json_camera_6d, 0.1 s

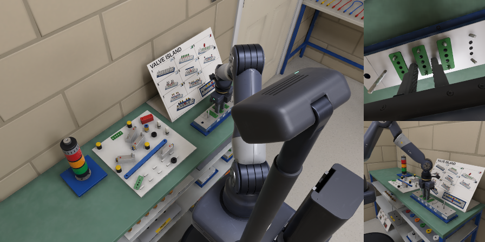R 180 -60 1435, 0 65 76, 69 -55 47, 27. Base. Camera 1904, 0 -65 -76
{"arm": {"position": [0.180, -0.060, 1.435], "rotation": [-0.725, -0.524, 0.447, 0.689, -0.553, 0.469], "gripper": 0.027}, "base": [0.000, 0.000, 0.000]}

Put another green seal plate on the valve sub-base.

{"arm": {"position": [0.180, -0.063, 1.431], "rotation": [-0.725, -0.525, 0.447, 0.689, -0.552, 0.469], "gripper": 0.036}, "base": [0.000, 0.000, 0.000]}
